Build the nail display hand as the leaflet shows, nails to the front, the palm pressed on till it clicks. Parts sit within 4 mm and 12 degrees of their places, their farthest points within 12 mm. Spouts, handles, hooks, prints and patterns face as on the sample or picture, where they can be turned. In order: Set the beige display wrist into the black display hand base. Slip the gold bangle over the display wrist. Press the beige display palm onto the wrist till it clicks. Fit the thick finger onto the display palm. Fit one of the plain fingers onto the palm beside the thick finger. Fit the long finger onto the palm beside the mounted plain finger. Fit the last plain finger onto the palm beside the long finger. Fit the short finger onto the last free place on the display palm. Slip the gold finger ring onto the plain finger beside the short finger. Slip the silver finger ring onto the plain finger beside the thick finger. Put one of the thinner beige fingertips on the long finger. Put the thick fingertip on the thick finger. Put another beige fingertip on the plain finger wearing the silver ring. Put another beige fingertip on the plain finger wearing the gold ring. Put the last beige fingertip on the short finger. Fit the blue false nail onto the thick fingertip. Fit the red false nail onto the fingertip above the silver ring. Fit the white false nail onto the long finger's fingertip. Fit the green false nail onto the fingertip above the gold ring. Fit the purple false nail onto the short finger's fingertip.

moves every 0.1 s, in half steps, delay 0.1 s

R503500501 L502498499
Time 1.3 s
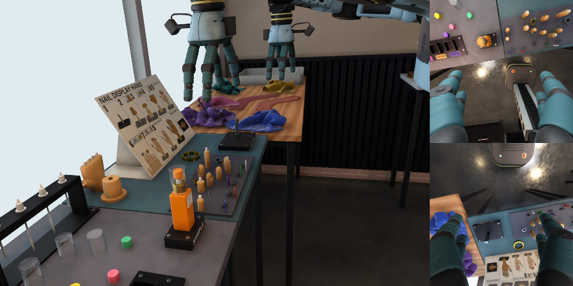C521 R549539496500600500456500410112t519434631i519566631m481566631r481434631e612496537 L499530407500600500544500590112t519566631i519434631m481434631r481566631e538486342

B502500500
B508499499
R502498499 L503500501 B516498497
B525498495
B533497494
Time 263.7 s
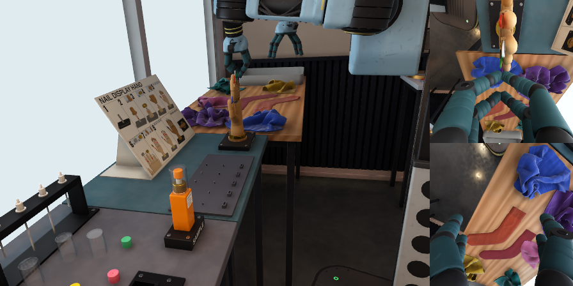C521 R576539613500600500404500472112t519434631i519566631m481566631r481434631e650496594 L520545544509597522404503527000t518506630i519494631m481494630r481504630e515490455

L500510494
L500510496
L500508496500500498500
L500508498500498498500
hold
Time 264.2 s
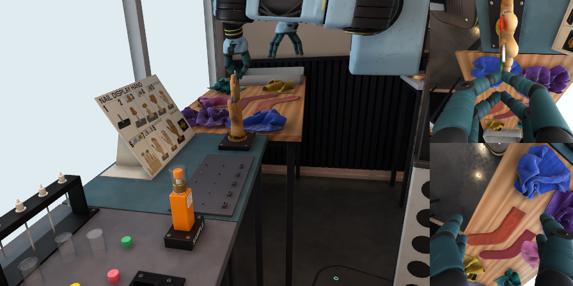C521 R576539613500600500404500472112t519434631i519566631m481566631r481434631e650496594 L520546544510597523404503527000t518506630i519494631m481494630r481504630e515491454

L500508498500498498500
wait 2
L500504498
L500502498t501487493i500524485m500521487r500478486
Lt500495498i500509496m500508496r500492496
Lt500501500i500499500m500499500r500501500
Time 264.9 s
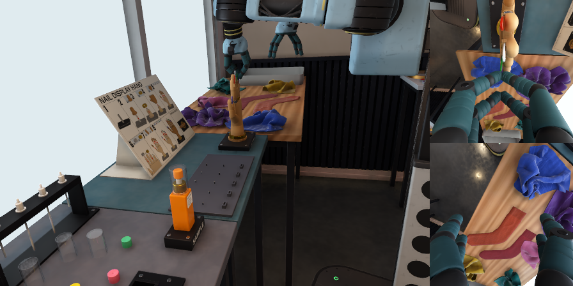C521 R576539613500600500404500472112t519434631i519566631m481566631r481434631e649496594 L520546544511597523403504526000t518506630i519494631m481494630r481504630e515491454

Lt500503500i500497500m500497500r500503500
Lt500504500i500496500m500497500r500504500
hold
hold
Lt500504501
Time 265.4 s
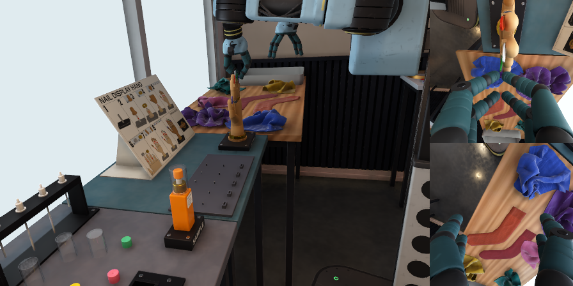C521 R576539613500600500404500472112t519434631i519566631m481566631r481434631e650496594 L520546544511597523403504526002t518508629i519490631m481490630r481508631e515491454

L500498496t500510502i500494500m500494500r500508500
L500484496t500526501i500482500m500482500r500520500
L500466496t500531501i500474500m500473501r500528500
L496444486t500520500
L489430470m500486500
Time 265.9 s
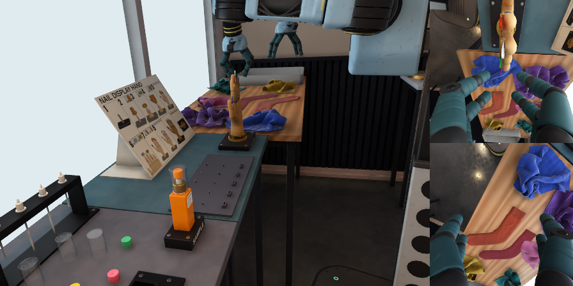C521 R576539613500600500404500472112t519434631i519566631m481566631r481434631e650496594 L520543544511597523403504526047t518535631i519471631m481472631r481529631e515490454

L478418449t501501500r500506500
L468410429
L461410419
L461416417i500499500
L470436431
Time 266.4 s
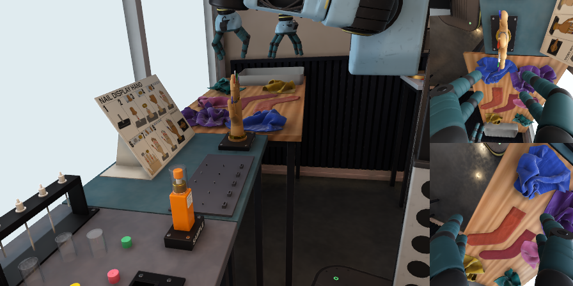C521 R576539613500600500404500472112t519434631i519566631m481566631r481434631e650496594 L515527534510597524403504526060t519539631i519463631m481462631r481538631e512483444

L478454449
L489476470
L496488486
hold
hold
